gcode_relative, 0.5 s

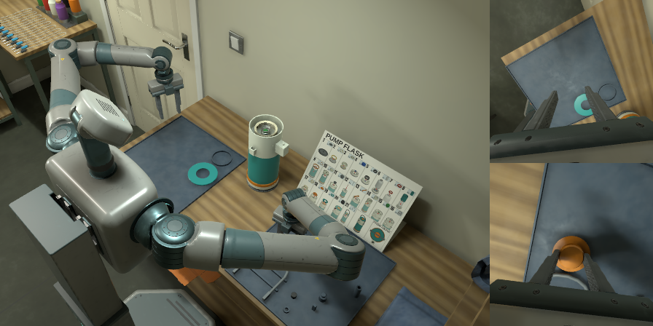R 518 -287 35, 0 0 -100, 14 -99 0, 56. L 540 386 257, 0 0 -100, 95 -31 0, 64. Base. Camera -221 -744 1393, 50 46 -73, 69 -72 1

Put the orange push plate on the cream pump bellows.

T1 G91 G1 X5.1 Y4.4 Z85.1 A0.0 B0.0 C-0.5 S48.4
